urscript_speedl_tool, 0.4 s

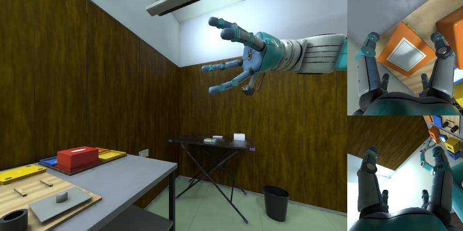R 85 -126 282, -100 0 0, 0 -2 -100, 126, tips 0 -73 123, 73 0 123, 0 73 123, -73 0 123. L -851 161 -54, 0 100 1, 24 -1 97, 126, tips 0 70 123, 70 0 123, 0 -69 123, -69 0 123. Base. Head 0 0. Camera 244, 0 0 100, 100 0 0

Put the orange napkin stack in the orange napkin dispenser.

speedl(in_tool([0.000, 0.000, 0.000, 0.00, 0.00, 0.00]), a=5) # right
rq_move(0) # right
set_thumb([0.000, 0.000, 0.000]) # right
set_index([0.000, 0.000, 0.000]) # right
set_middle([0.000, 0.000, 0.000]) # right
set_ring([0.000, 0.000, 0.000]) # right
speedl(in_tool([-0.007, 0.001, 0.032, 0.03, 0.02, -0.02]), a=5) # left
rq_move(1) # left
set_thumb([0.000, 0.000, 0.000]) # left
set_index([0.000, 0.000, 0.000]) # left
set_middle([0.000, 0.000, 0.000]) # left
set_ring([0.000, 0.000, 0.000]) # left
set_base([0.000, 0.000, 0.000])
set_head([0.00, 0.00])
